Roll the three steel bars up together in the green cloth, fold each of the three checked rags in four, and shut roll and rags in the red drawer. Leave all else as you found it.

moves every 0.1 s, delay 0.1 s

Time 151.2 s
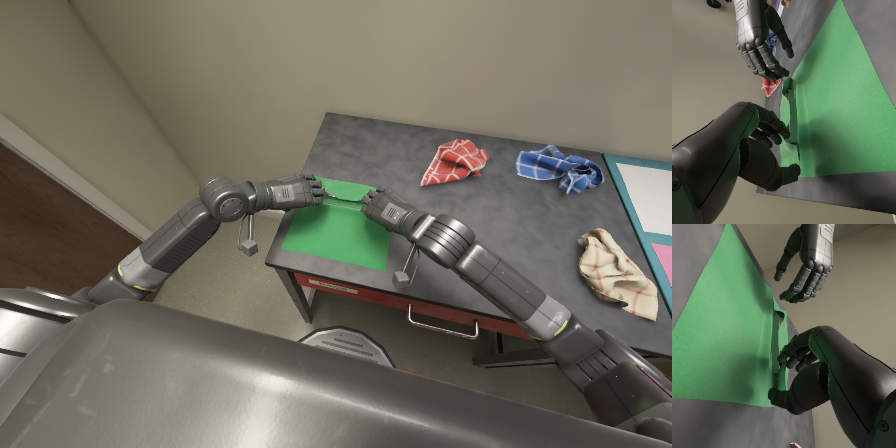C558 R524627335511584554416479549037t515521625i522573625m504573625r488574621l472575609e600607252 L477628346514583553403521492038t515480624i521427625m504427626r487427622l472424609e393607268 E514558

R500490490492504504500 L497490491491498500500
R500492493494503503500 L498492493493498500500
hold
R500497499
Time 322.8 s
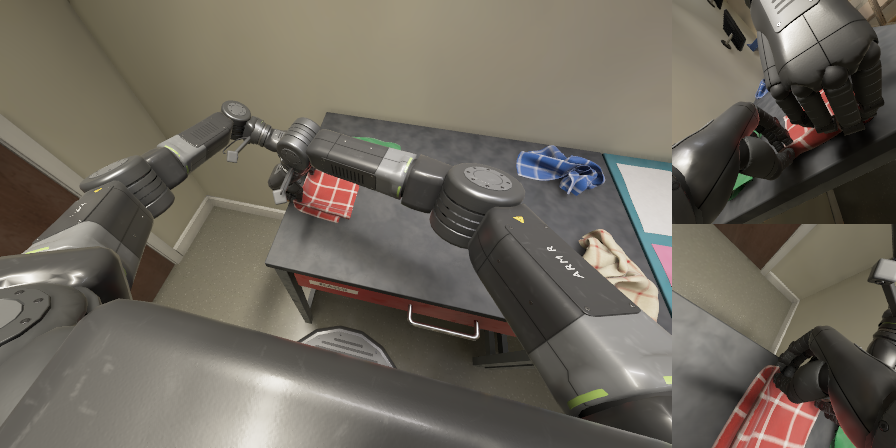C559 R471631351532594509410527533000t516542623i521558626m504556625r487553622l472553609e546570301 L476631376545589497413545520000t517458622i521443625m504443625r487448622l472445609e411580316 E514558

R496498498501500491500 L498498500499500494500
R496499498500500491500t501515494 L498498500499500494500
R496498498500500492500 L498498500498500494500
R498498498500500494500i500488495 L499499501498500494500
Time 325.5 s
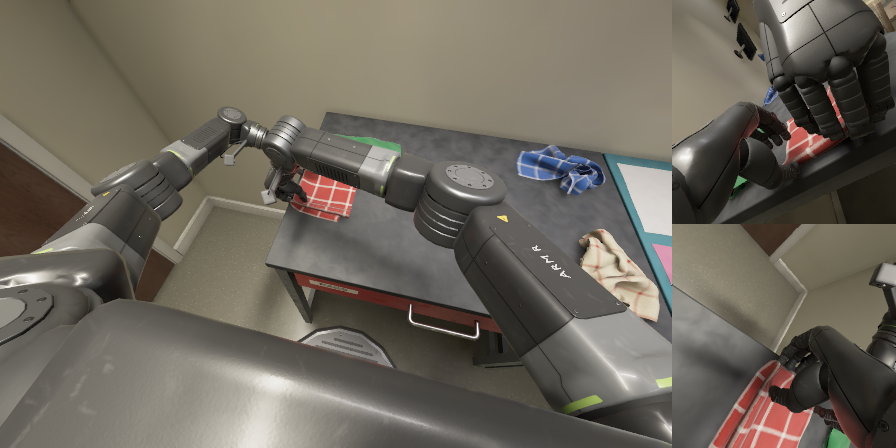C559 R470631350540591509412535532032t515524625i521570625m504570626r487570621l473572610e539569301 L476631377552585495417552519032t515477624i521430626m504430626r487429622l472428610e414583316 E514558

R502499499500500502500 L502499498500500502500
R501498499
L501499499500500501500
hold
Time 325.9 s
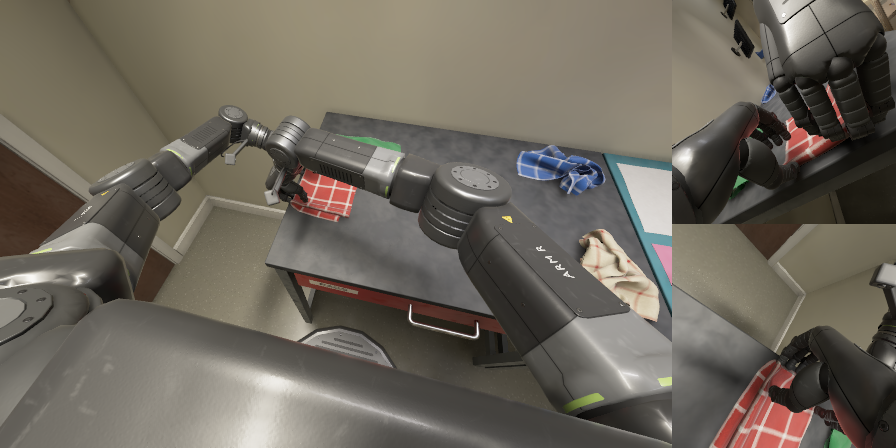C559 R471631351538592510411534532031t515524625i521570625m504570626r487570621l473572609e541569301 L476631376550586495416550519032t515477624i521430626m504430626r487429622l472428610e413582316 E514558

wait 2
R503490498500500504500t500497500i500503500m500503500r500504500l500504500e509494503 L501489498501499502500t500503500i500497500m500497500r500497500l500497500
R506481498500500508500e520494504 L501479498501498505500
R511471497500501511500 L501469498502497508500
R514470496499502513500 L502466498502495509500e477478498
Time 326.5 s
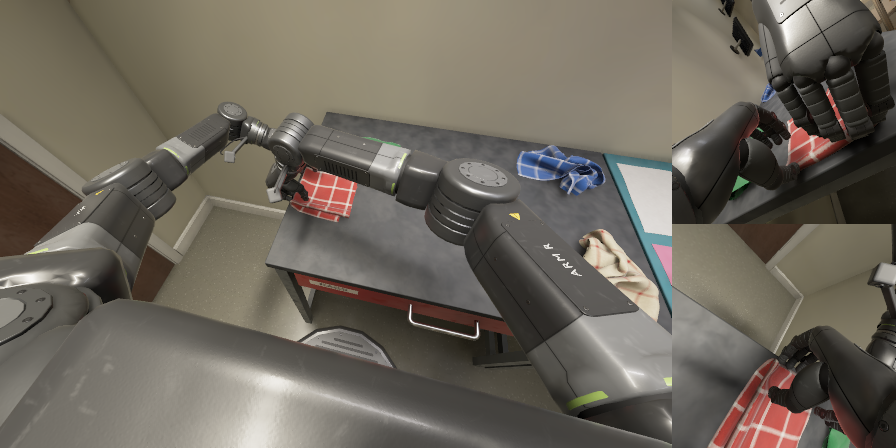C559 R471628350534593510410530532035t515522625i521572625m504572626r487573621l473575610e545568302 L476629376548588497414547519036t515478624i521428626m504428626r487427622l472426610e411581315 E514558

R517471496499505511500e536492502 L502468498501492507500
R520476495499507509500e534487502 L502472497499489505500
R523479494499508506500e533486501 L502476497498487503500
R527481493498508506500 L503477497498487503500
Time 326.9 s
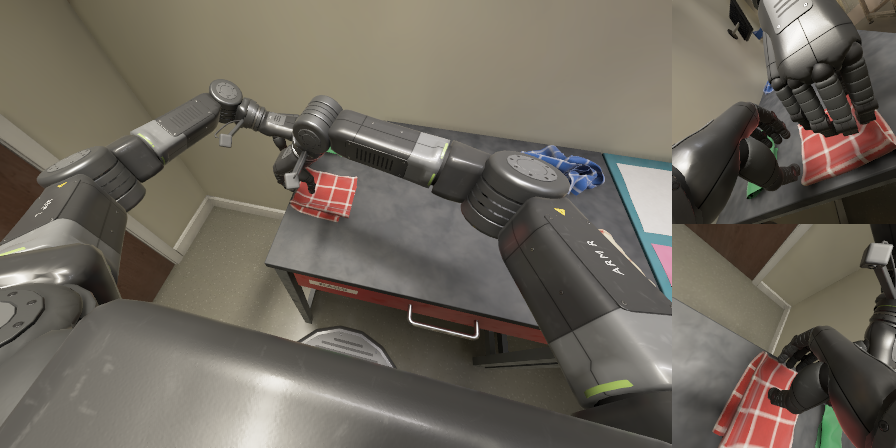C559 R476618349521597508409517537037t515521625i521573625m504573626r487574621l473576609e558565303 L476618376539592501408538511037t515479624i521427626m504427626r487426622l472425610e402574314 E514558

R532482493498508506500 L504479496498487503500
R535482492499508506500 L506479496498487504500
R540484491499509506500 L506481496498487504500
R543486490499509506500 L507483495498487504500
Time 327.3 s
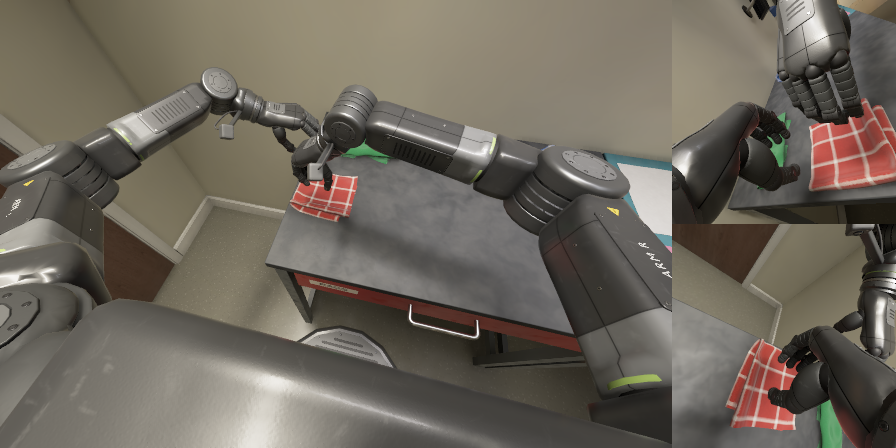C559 R487611347514599504412510546037t515521625i521573625m504573626r487574621l473576609e573563301 L477610376534594505406534494037t515479624i521427626m504427626r487426622l472425610e396569311 E514558

R547489490498509506500 L507486495499487503500
R548491490498508506500 L508488495499487503500
R549493489499507505500 L508491495499487503500
R546495490499507505500 L508493495498489503500
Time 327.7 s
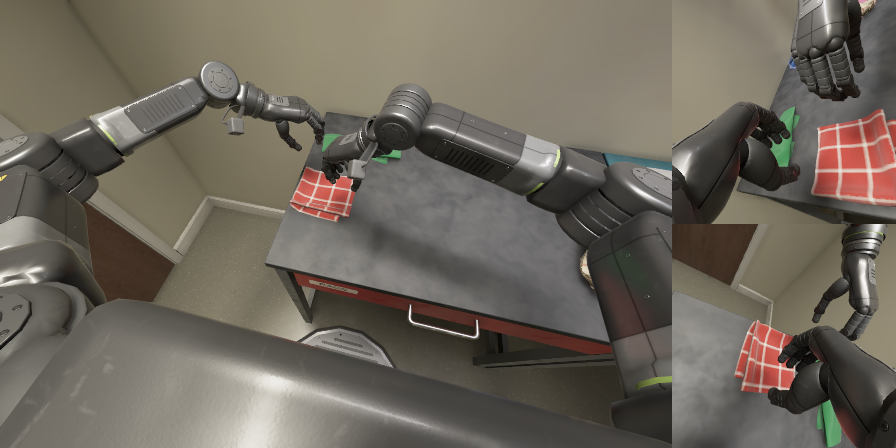C559 R503607344506600501417504556037t515521625i521573625m504573626r487574621l473576609e590565294 L479605375528596508407530477037t515479624i521427626m504427626r487426622l472425610e392564309 E514558

R540497491499505504500 L506496495499491502500e498489501
R530498493499504503500 L505497497499494502500
R517498495 L503498498500496501500
hold
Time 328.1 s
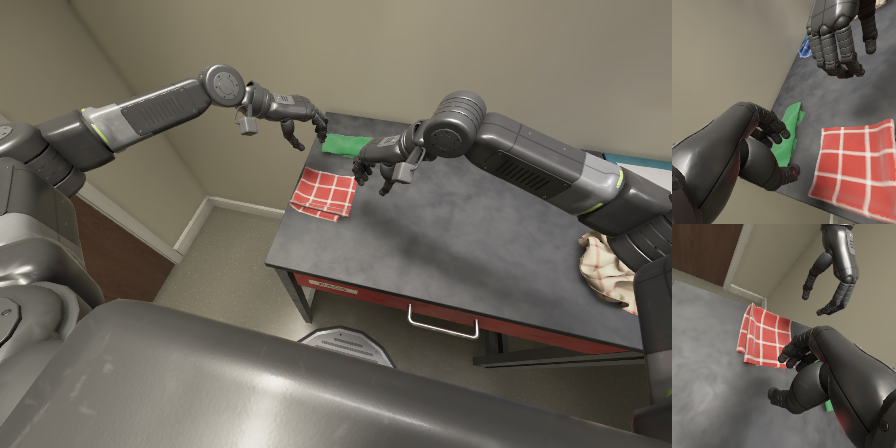C558 R518606341500600500421500561037t515521625i521573625m504573626r487574621l473576609e603566285 L481603374524597510410526465037t515479624i521427626m504427626r487426622l472425610e390560310 E514558

R501499499
hold
hold
B500497500
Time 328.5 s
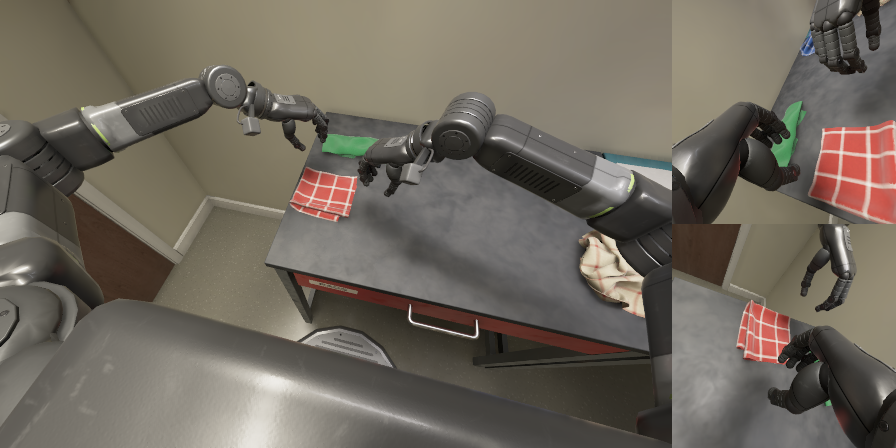C559 R520606340500600500422500562037t515521625i521573625m504573626r487574621l473576609e604566284 L481603373524597510410526464037t515479624i521427626m504427626r487426622l472425610e390559310 E514558

B500487500
B501473500
B502459500
B502448500
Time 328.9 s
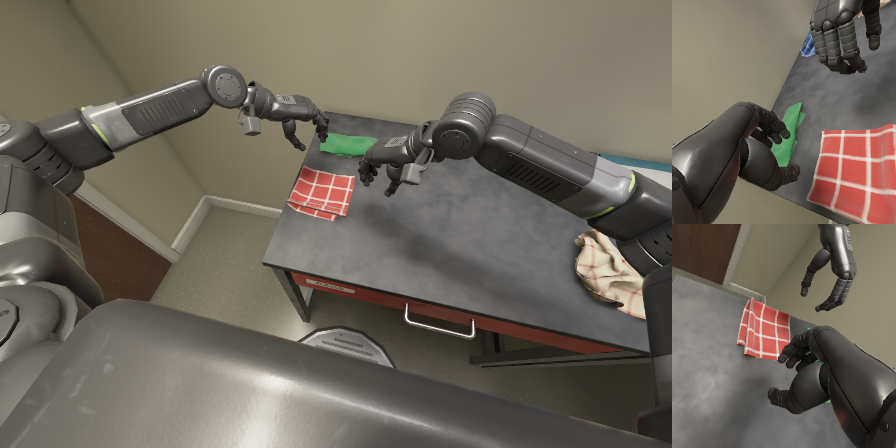C559 R521605340501600500422501562037t515521625i521573625m504573626r487574621l473576609e607566283 L482604373524596510411526464037t515479624i521427626m504427626r487426622l472425610e393559309 E514558

B502440500
L500499498 B502437500
B502437500
B502441501
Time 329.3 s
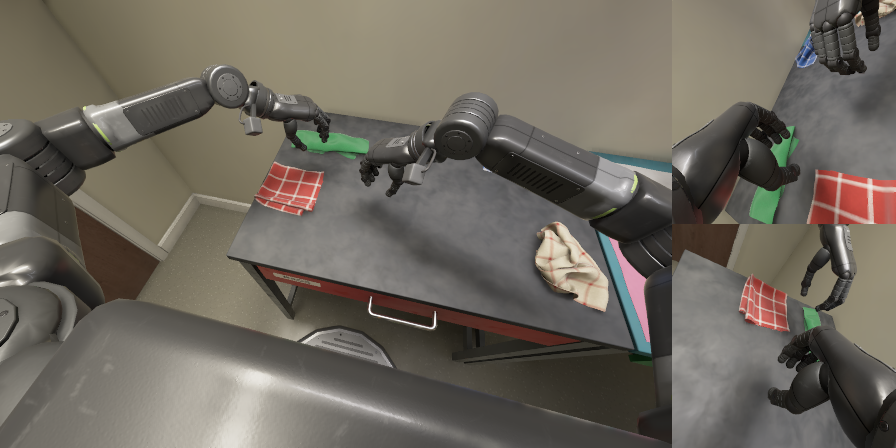C559 R520606340500600500422500562037t515521625i521573625m504573626r487574621l473576609e605566284 L482603373524597510410526464037t515479624i521427626m504427626r487426622l472425610e390559310 E514558

B502448501
B501460500
B501472499
hold
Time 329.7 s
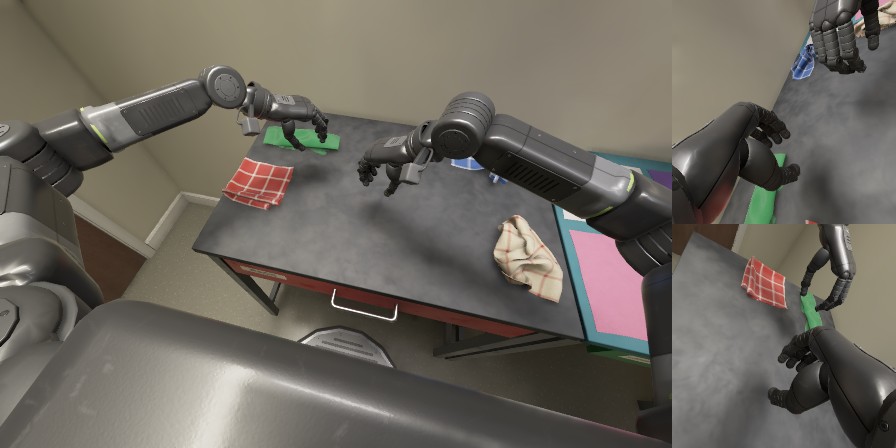C558 R519606341500600500422500562037t515521625i521573625m504573626r487574621l473576609e603566284 L480603373523597510410525464037t515479624i521427626m504427626r487426622l472425610e389559310 E514558

hold
hold
hold
hold
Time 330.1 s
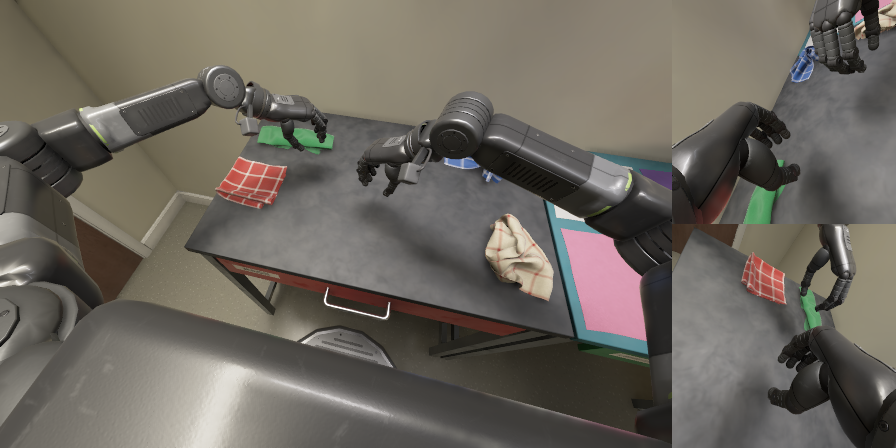C559 R519606341501600500422500562037t515521625i521573625m504573626r487574621l473576609e604566284 L481603373524597510411526464037t515479624i521427626m504427626r487426622l472425610e390560309 E514558

hold
hold
hold
hold
